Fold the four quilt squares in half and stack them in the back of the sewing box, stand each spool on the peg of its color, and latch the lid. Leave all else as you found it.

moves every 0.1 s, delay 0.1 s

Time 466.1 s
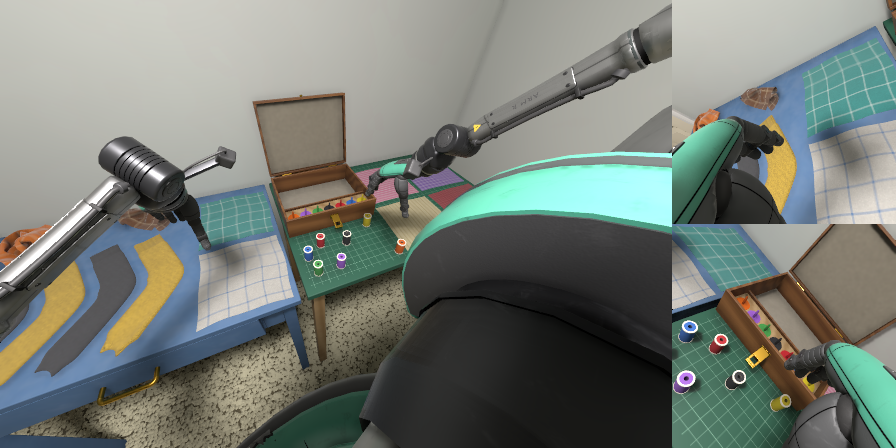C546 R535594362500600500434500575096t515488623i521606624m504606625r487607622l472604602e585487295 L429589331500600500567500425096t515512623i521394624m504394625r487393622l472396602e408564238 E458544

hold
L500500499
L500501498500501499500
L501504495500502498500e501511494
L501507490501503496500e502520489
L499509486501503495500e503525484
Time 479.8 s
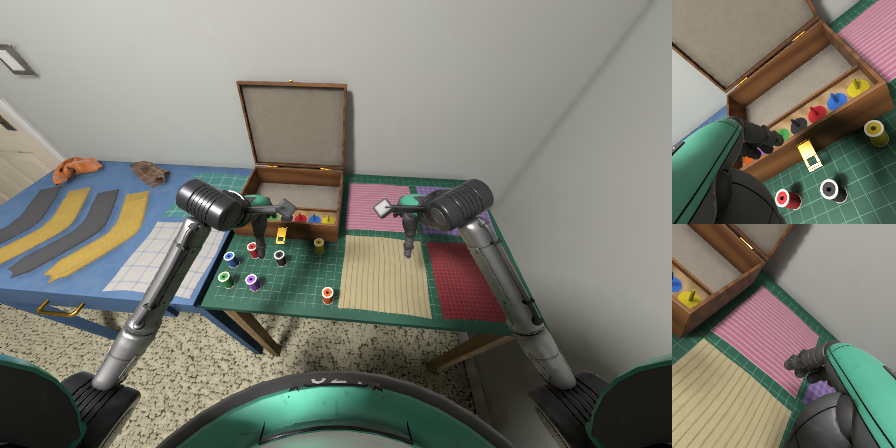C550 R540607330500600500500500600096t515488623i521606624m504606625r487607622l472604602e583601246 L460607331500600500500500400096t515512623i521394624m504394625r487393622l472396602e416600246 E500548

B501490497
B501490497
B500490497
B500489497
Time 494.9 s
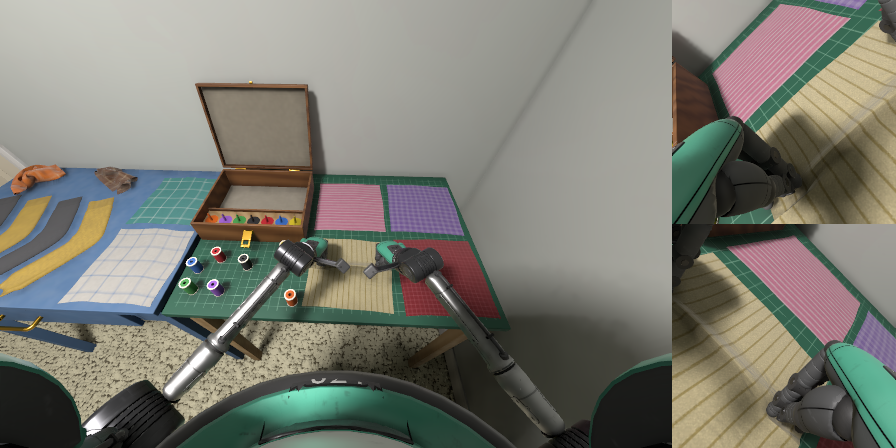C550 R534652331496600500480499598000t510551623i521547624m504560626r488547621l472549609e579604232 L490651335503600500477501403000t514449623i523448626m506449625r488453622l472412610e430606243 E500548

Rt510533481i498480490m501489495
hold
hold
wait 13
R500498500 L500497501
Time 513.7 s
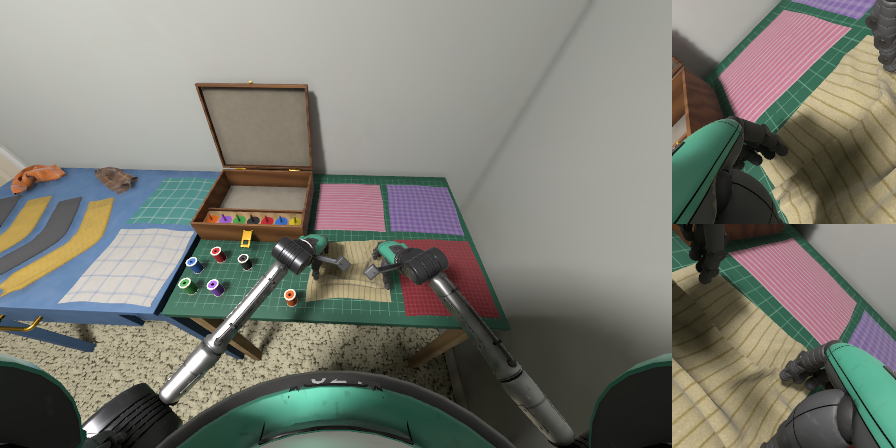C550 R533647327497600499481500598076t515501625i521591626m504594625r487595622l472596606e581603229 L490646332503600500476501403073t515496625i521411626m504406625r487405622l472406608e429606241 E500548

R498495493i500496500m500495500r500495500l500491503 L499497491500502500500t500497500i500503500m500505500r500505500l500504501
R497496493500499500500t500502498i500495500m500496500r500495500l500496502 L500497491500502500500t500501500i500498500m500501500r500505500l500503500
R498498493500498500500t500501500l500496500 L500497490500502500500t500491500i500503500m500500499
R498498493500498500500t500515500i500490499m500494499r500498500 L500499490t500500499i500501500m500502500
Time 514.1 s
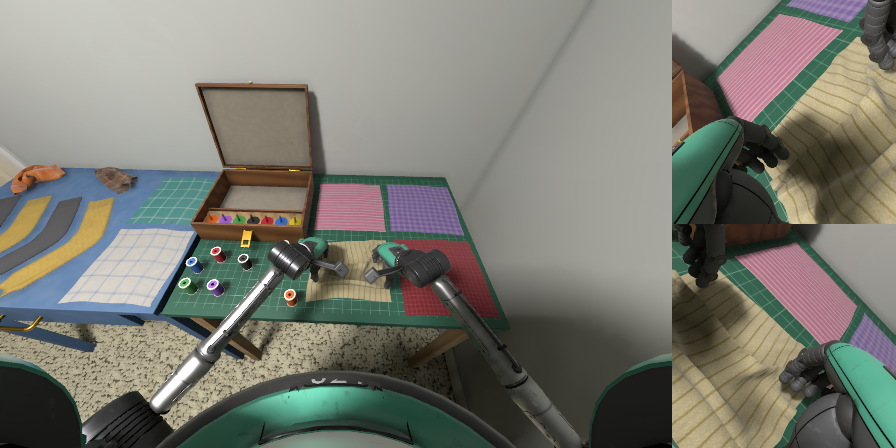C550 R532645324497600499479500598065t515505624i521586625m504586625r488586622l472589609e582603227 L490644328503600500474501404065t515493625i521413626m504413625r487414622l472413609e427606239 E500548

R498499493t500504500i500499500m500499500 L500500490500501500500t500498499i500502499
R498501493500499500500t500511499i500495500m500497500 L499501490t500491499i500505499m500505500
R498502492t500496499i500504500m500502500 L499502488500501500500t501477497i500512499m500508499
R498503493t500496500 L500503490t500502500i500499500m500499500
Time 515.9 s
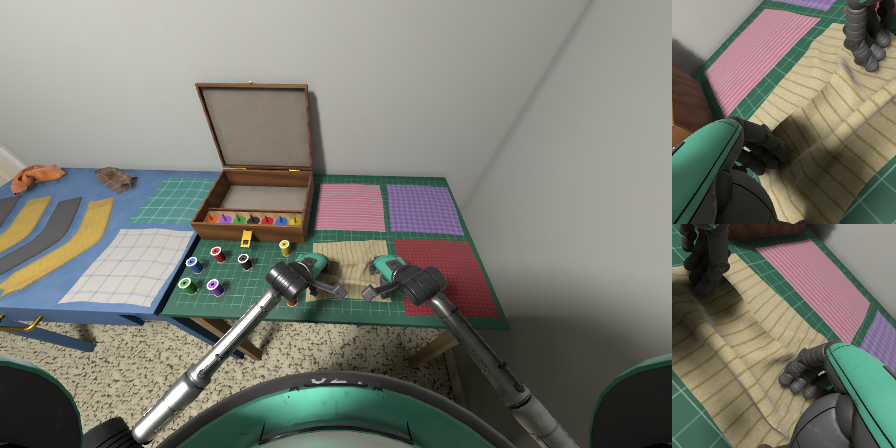C550 R531651319497600499477500597059t515509624i521584625m504584625r488585622l472587609e582603223 L489651321503600500472501404060t515490624i521416625m504416625r487415622l472413609e425606232 E500548

R500502500 L500502500
R500502500 L500503500
R500503500 L500503500
L500503500
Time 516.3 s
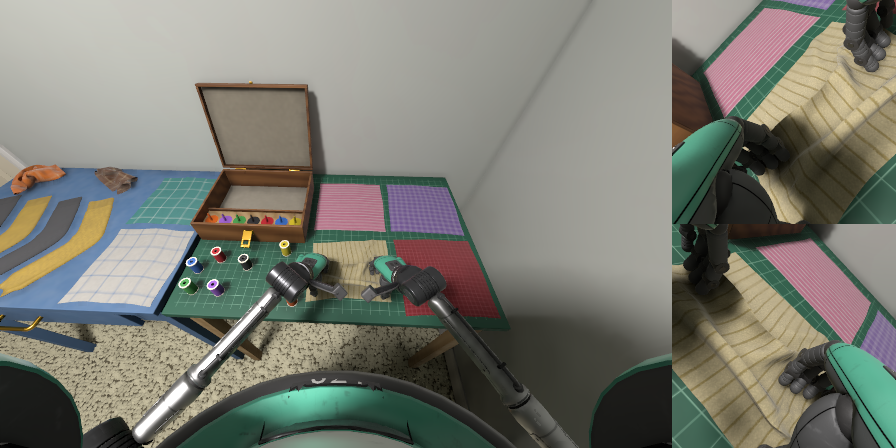C550 R531652319497600499477500597060t515509624i521584625m504584625r488585622l472587609e581603223 L489651321503600500472501404060t515491624i521416625m504416625r487415622l472413609e425606232 E500548

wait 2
Rm500501501
Lm500499501
hold
Lt500499501
Rt500501500i500499500m501500501l500499500 Lt500498501i500501500m500500501l500501500
Rt500505500i500495500m500495500r500495500l500493500 Lt500494500i500505500m500505500r500505500l500506500
Lt500496500
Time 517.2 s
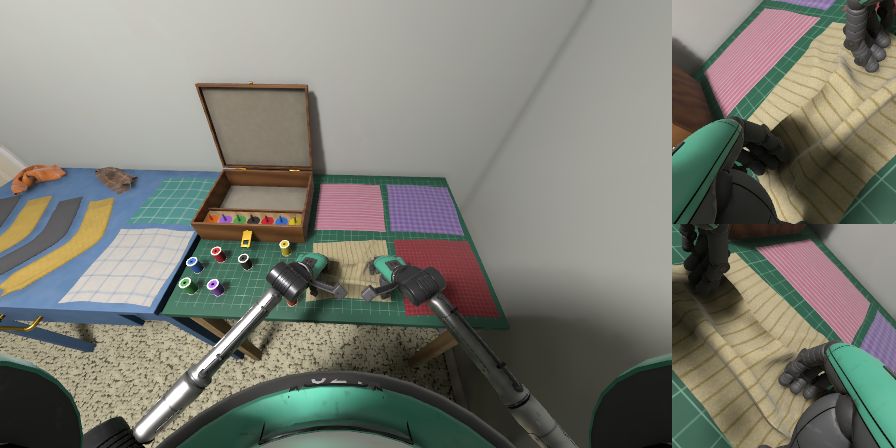C550 R531652319497600500477500597059t515509624i521584625m504584625r488585622l472586609e581603223 L489651321503600500472501404059t515491625i521416625m504416626r487415622l472414609e425606233 E500548

Ri500495500m500495500r500495500l500494500 Li500505500m500505500r500505500l500505500
Rt500505500i500495500m500495500r500495500l500493500 L500503499t501500500i500505500m500505500r500505500l500505500
Rr500495500l500493500 Li500505500m500505500r500505500l500506500
Rt500505500i500496500m500499500r500495500l500494500 L500502499i500505500r500505500l500505500
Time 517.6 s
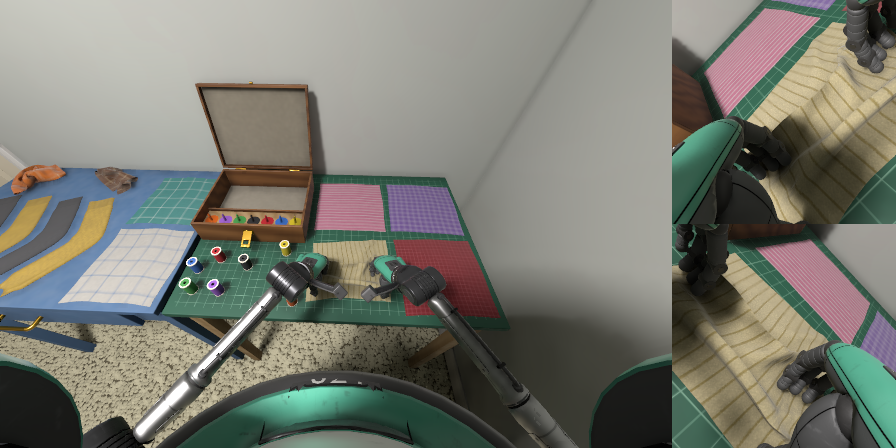C550 R531652319497600500477500597054t515511624i521577625m504582625r488578622l472576609e581603223 L489651321503600501472502404055t515491625i521423625m504419626r487422622l472422609e425606233 E500548

Rt500505500i500496500r500495500l500494500 Li500505500m500505500r500505500l500505500
Rt500506500i500496500r500495500l500495500 L500503499i500505500m500505500r500506500l500505500
Ri500496500r500495500l500495500 Li500505500m500505500r500506500l500505500
Rt500506500i501496500m500499500r500495500l500495500 Li500505500m500506500r500506500l500505500
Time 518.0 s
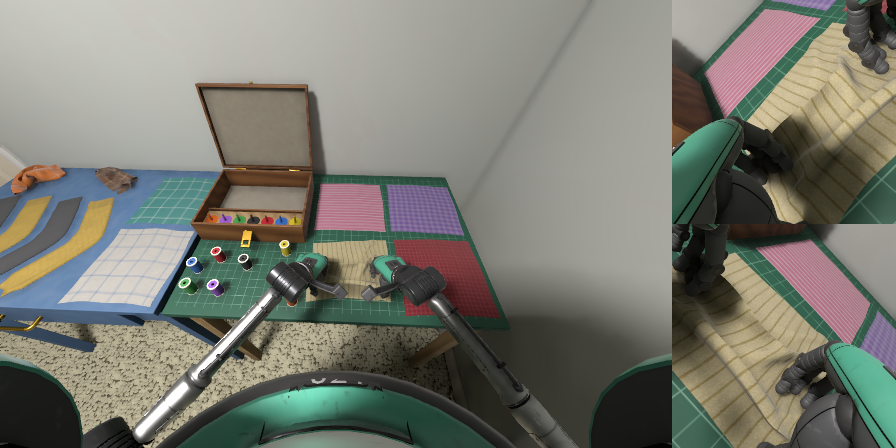C550 R531652319497600500477500597050t515512625i520572625m504583625r488572622l472569609e581603223 L490651321503600501472502404051t515491625i521429625m504421626r487429622l472429609e425606233 E500548

Rt500506500i501496500m500499500r500494500l500495500 Li500505500m500501500r500506500l500505500
R500502500t500507500i500496500r500494500l500495500 Li500505500r500506500l501505500
Rt500503499i500496500m501500500r500494500l500495500 Li500505500r500506500l501505500
Ri500496500r500494500l500496500 Li500505500r500506500l500505500
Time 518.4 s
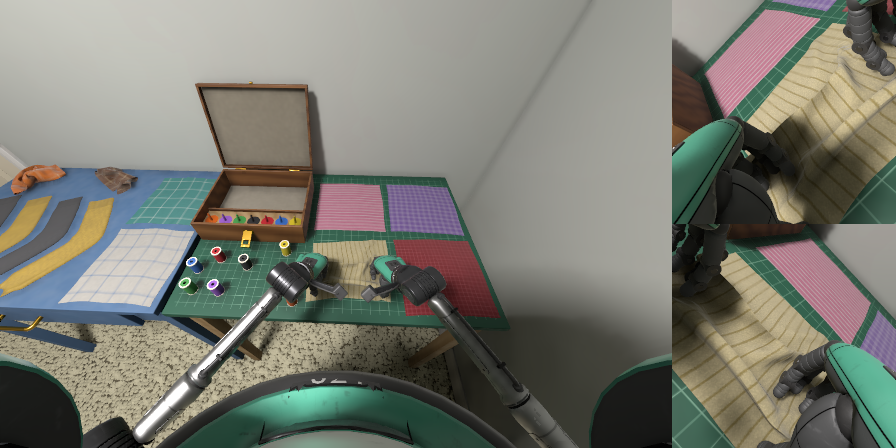C550 R531652319497600499477500597046t515514625i521567625m504584625r488564622l472562609e581603223 L490651321503600501472502404048t515491624i521436625m504421626r487437622l472435609e425606233 E500548

Rt500501500i500496500r500494500l501495500 Li500505500r500506500l500505500
R500502499i500496500r500494500l501496500 Li500505500r500506500l500505500
R500503499i500496500r500494500l500496500 Li500505500r500506500l500505500
Ri500496500r500494500l500496500 Li500505500r500506500l500505500
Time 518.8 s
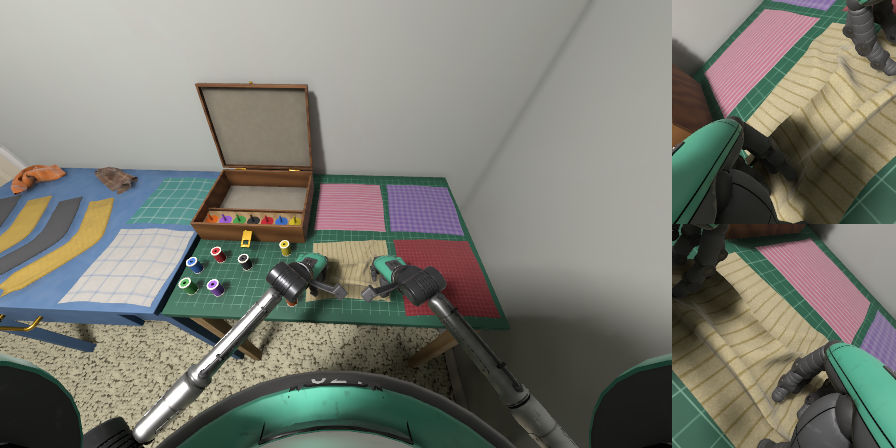C550 R531652319497600500477500597043t515515624i521562625m504584625r488557622l473557609e581603223 L489651321503600501472502404044t515491625i521442625m504421626r487444622l472441609e425606232 E500548

Ri500496500r500494500l500496500 Li500505500r500506500l500505500
R500502500i500496500r500494500l500495500 Li500506500r500506499l500505500
Ri500495500r500495499l500495500 Li500507499l500505500
Ri500495500 L499504499499500501500t500493500i500504499m500501500r500495500l500501500
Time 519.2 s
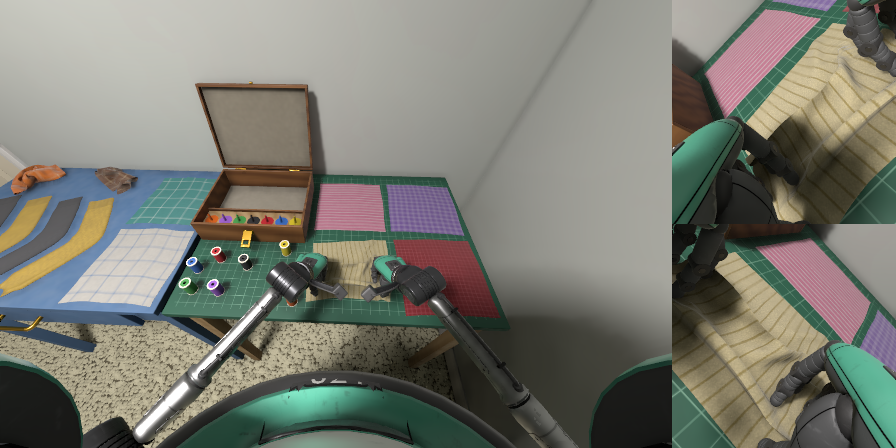C550 R531652319497600499477500597041t515514625i521557625m504583625r487550622l472551609e581603223 L489651321504600501472502404042t515491625i521446627m504422626r487452622l472448609e425606232 E500548

R500503499i500495500 Lt501477497i499511495m500506498r500489500l501491500
Ri500494499m499500500r500499500 L500503498t502463492i498518492m500510498r500491500l501491500
Rt500507499i500497499r500506501l500504501 Lt503459486i497523489m500513497r500497500l500496500
Rt501523497i499490496m500495500r500515500l500516500 L500502500t503469488m500511498r500503500l500502500
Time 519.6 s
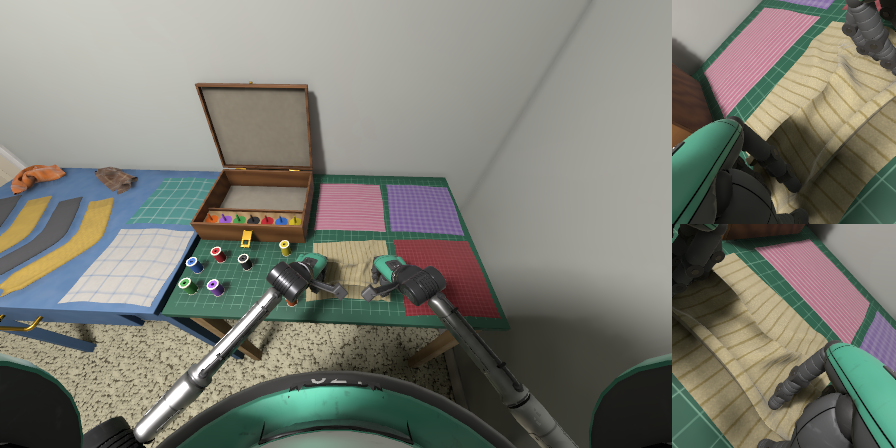C550 R531652319497600500477499597039t515514625i521555626m504583625r487547621l472549609e581603223 L489652321503600500472501404012t516470622i521456623m504430624r487443621l473441609e425606233 E500548

Rt503536491i498483493m500491499l500515500 Lt503472488i497516492m500509498r500505500l500505500
R500502498t504539486i498479490m500488498r500508500l501509499 Lt506474489i497517491m501507499r500506500l500506500
Rt503527488i499484493m500487498r500499500l501500500 L500502500r500505500l500505500
R500502500t504523489i499482491m500490498r500496500l500496500 Lt507474489m500505500r500506500l500505500
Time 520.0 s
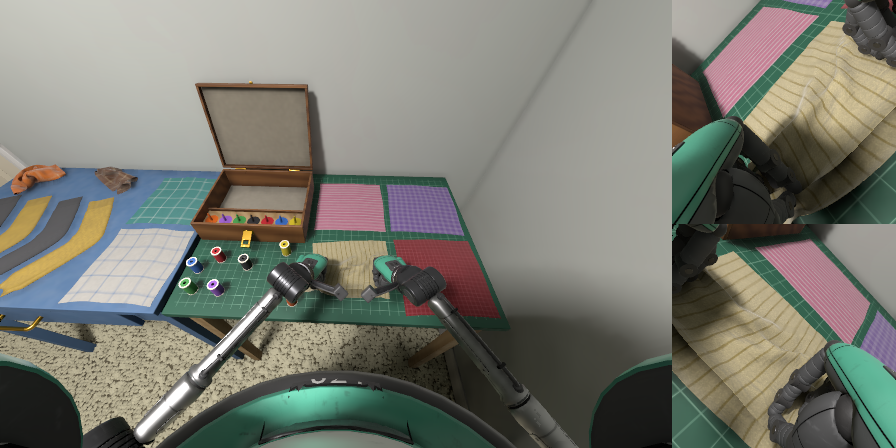C550 R531652319497600500477500597008t515539621i520547623m504577624r487561621l472563609e581603223 L489652321503600500472501404000t512462621i521455624m504440622r487448622l472446609e425606232 E500548

R500500500t501491504i501502501m500501502r500498500l500498500 L500500500t507474488m500504500
Rt502495504i501500500m500499502r500495500l500495500 Lt507474487m500504499
Rt501497503m500498502l500495500 Lt507473487m500504499
Rt501502502m500497501r500495500l500495500
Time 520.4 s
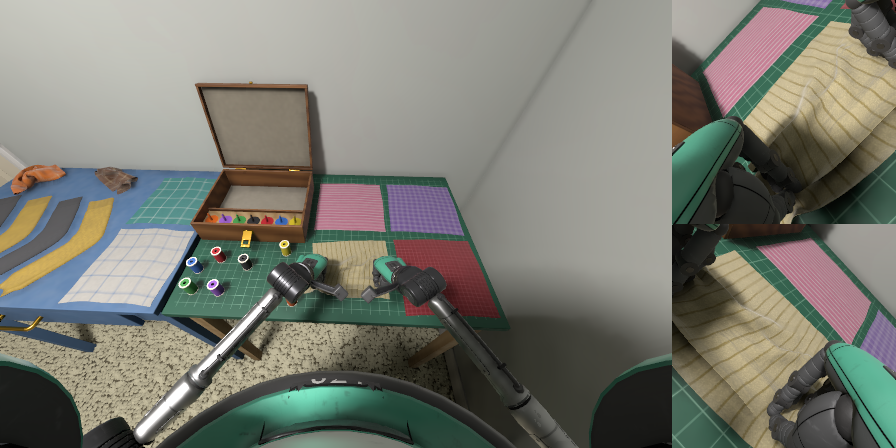C550 R531652319497600499477500597007t514537623i521548625m504569625r487556622l472558609e581603222 L490652321503600500472501404000t511459620i521455624m504445622r487453622l472451609e425606232 E500548

Rt501503501m500496500r500495500l500495500
Rt501504501m500495500r500495500l500495500 Lm500503499
Rt501505500m500495500r500495500l500495500
Rt501507500i500501501m500495500r500496500l500496500
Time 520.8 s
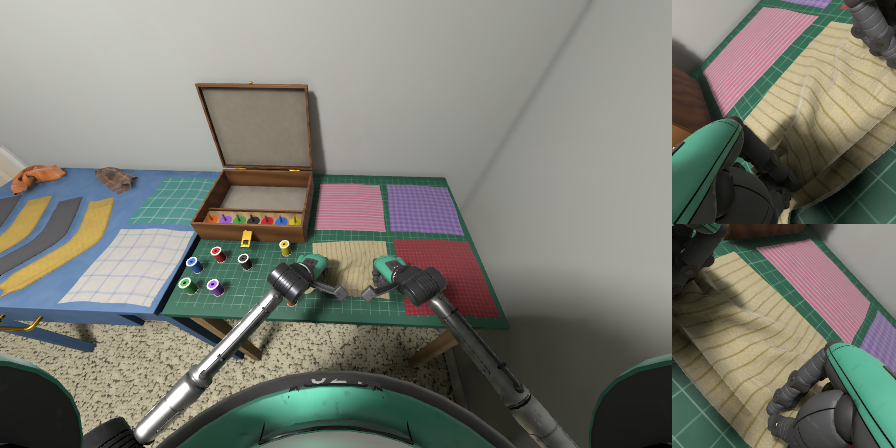C550 R531652319497600499477500597003t514538625i521548625m504565625r487550622l472552609e581603223 L490652321503600500472501404000t510455619i521454624m504445622r487454622l472451609e425606233 E500548

Rt501506500i500504501m500492500r500502500l501500500
R500501501t501492499i500506499m500498500r500514500l500513500 L500498501
R500498501t501485498i500515501m500505500r499518500l499520501 L500496501
R501495500t501479496i500519500m500510499r501513500l500516500 L500494501
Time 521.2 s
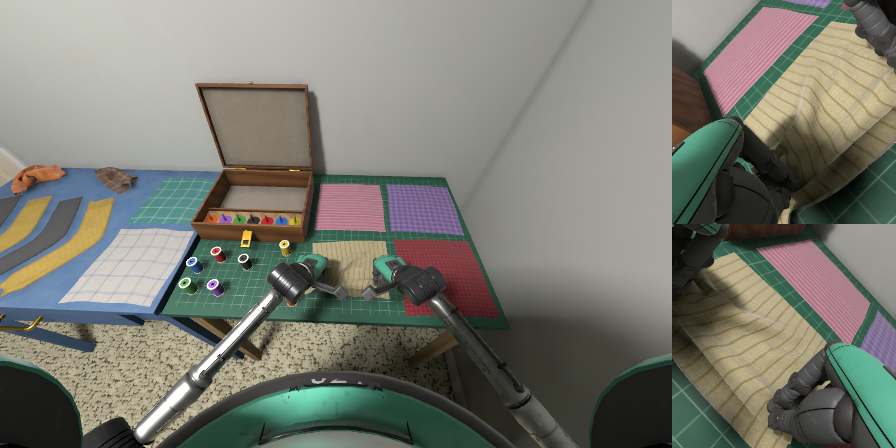C550 R531652319497600499477500597001t514540626i521551626m504560626r487552622l472553609e581603223 L490651321503600500472501404000t510455619i521454624m504445622r487454622l472451609e425606233 E500548

R501493500t500487498i499518499m500509499r500510500 L500493500t508486493
R500495500t500496500i499507499m500504500l501505499 L500494500m501506498
Rr500504500 Lt504518508i501492504m500497502
Rt500502501 Lt504510507m500502502
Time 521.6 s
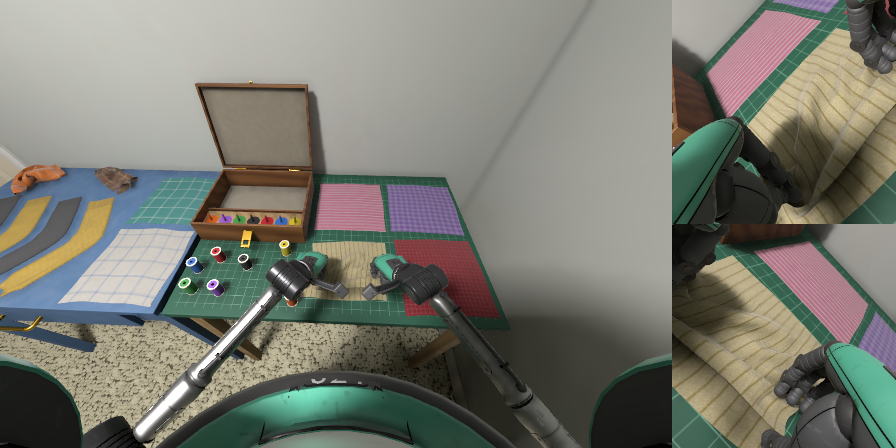C550 R531649319497600499477500597033t515522623i521571625m504570625r487569622l472570609e582603223 L489649321503600500472501404000t511449617i520462621m504443624r487454622l472451609e425606233 E500548

Ri500499500 Li501489504r500496500l500496500
Lt505504504m500505500
Rt500499500i500502500m500502500r500502500l500502500 Lt505504503m500506499
R500499500t500493500i500507500m500508500r500508500l500508500 L500499500t505504502i501495502m500503499
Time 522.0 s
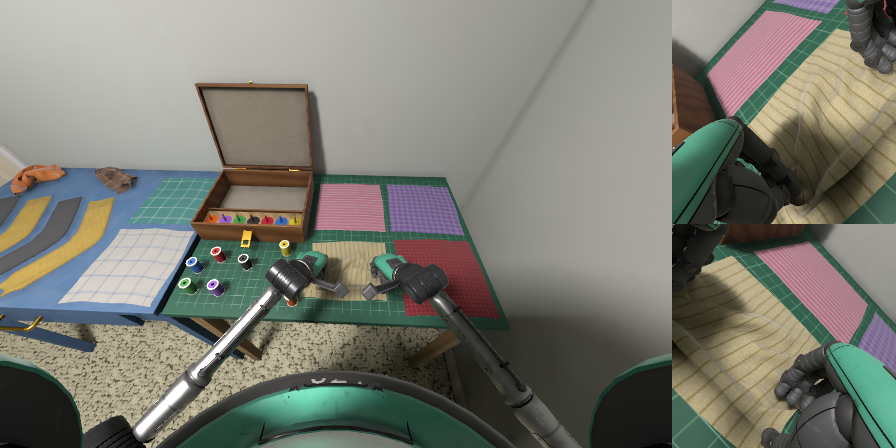C550 R531649319497600499477500597031t515524624i521570625m504570625r488570622l473572609e582603223 L489649321503600500472501404000t510452622i520456623m504443626r487450621l472447609e425606233 E500548

Rt500487500i500513500m500513500r500512500l501510500 L500498500t504503501i501496502m500504498
R500498499t500485500i500514500m500515500r500513500l501512500 L500497500
R500496498r500510500 L501496500
R500496498i500505500 L501495500i501496502
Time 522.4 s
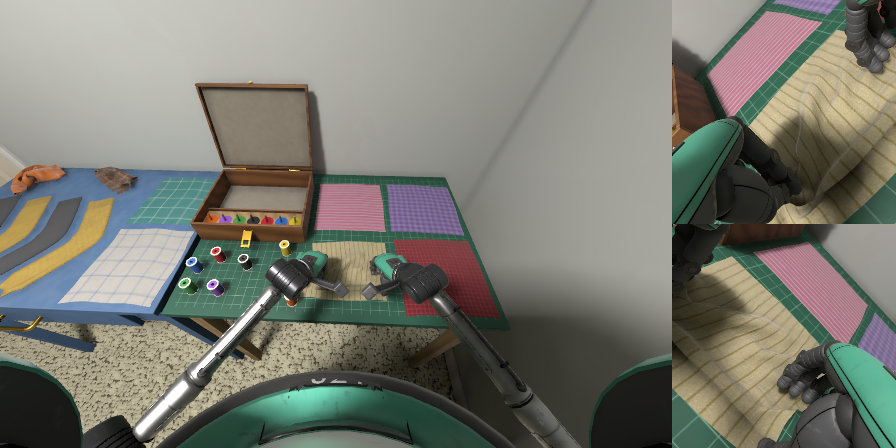C550 R531649318497600499477500597059t515510624i521584625m504584626r488583622l473585609e582603222 L490648321503600500472501404000t510452622i521455624m503444626r487450622l472447609e425606233 E500548

R500496499 L501495500t503503501
R500495499l500501500 L501494500
R499495499 L501494500i502496502
R499495498 L500494500
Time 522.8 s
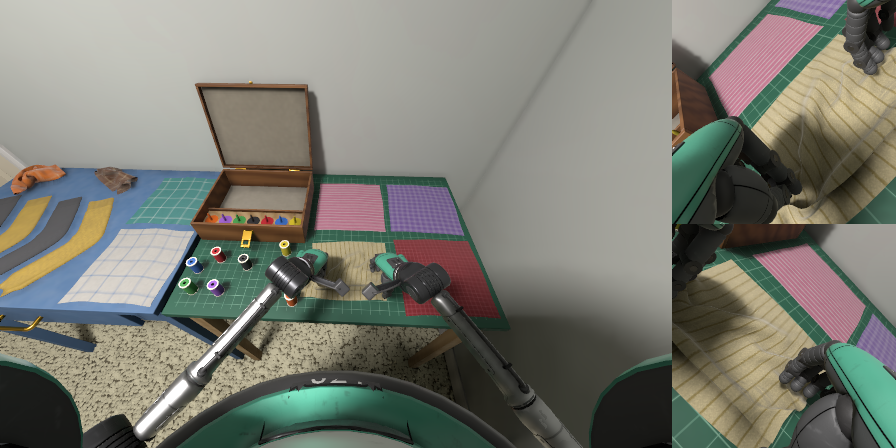C550 R531647318497600499477500597065t515507624i521587625m504587625r487587622l473587609e582602222 L490646321503600500472501404000t510453622i521455624m503444626r487450622l472447609e425606233 E500548

R500495498l499502500 L500494500
R500495499 L501494500t502502500
R500496499 L501495500
R500497499 L501496500t502501500
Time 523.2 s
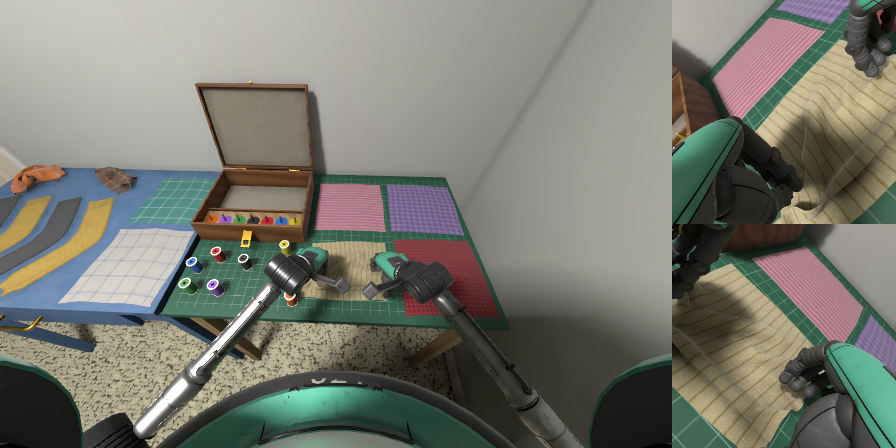C550 R530645317497600499477500597065t515507624i521587625m504587625r487587622l472590609e582602222 L490643321503600500472501404000t511455622i523452625m504445626r487450622l472447609e426606234 E500548

R500498499 L500497500
L500498500
hold
Li499500500
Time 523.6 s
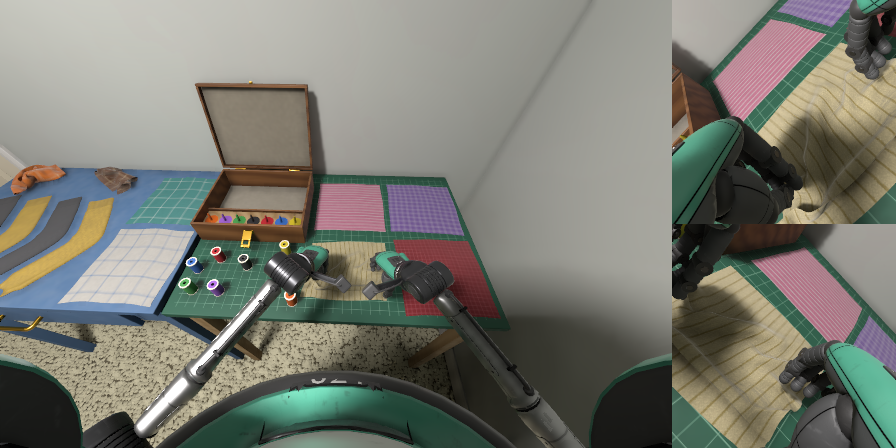C550 R530644317497600499477500597065t515507624i521587625m504587625r487587622l472590609e583602222 L490642321503600500472501404000t511455622i523451625m504445626r487450622l472447609e426606234 E500548

Lt502499501
Rr500501500 Li500501500
Rt500495500i500505500m500505500r500505500l500504498 Lt502505502i500495502m500497501r500494501l499495501
R499500501r500505500 L499500501t502523503i502480503m500485501r499477503l497481503
Lt501536502i501463502m499466501r499465501l498468501
R499500502 L498500502t501536500i500463499m501472500r501466499l500470498
